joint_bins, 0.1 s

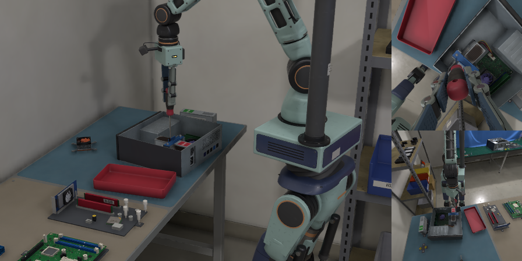R joints -33 22 -24 108 11 52 120, 472 105 265, 0 0 -100, 90 -44 0, 29. Torso joints 436. Base. Camera -775 1574 945, 56 -73 -38, -79 -61 0

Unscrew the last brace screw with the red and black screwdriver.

127 128 127 129 129 128 136 36 128 128 128 128
